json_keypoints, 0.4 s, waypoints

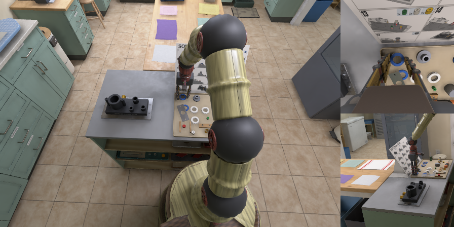R 612 -112 39, 0 0 -100, -36 -93 0, 45. Camera 45 168 862, 49 -17 -86, -32 -95 0
{"arm": {"points": [612.1, -111.8, 159.2, 623.5, -81.0, 39.2, 599.9, -142.0, 39.2]}}

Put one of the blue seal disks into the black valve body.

{"arm": {"points": [621.7, -42.7, 223.8, 632.5, -13.5, 103.8, 610.0, -71.5, 103.8]}}
